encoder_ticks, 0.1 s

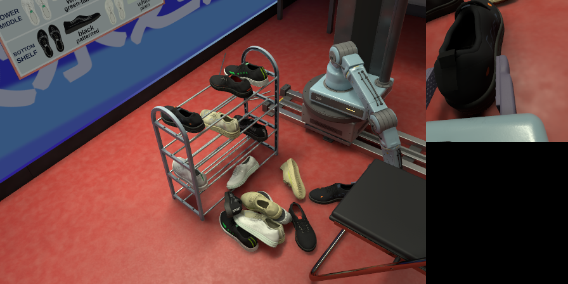R joints -56 105 12 63 -115 117 -49, 398 296 48, 61 -77 -15, -78 -62 1, 72. Torso joints 9. Base. Camera 1738 748 1593, -51 -54 -67, -66 75 -10
1406,3241,2182,2760,737,3379,1495,72,9,0,0,2048

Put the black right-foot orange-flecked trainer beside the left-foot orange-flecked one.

1430,3241,2181,2776,723,3367,1512,72,9,0,0,2048
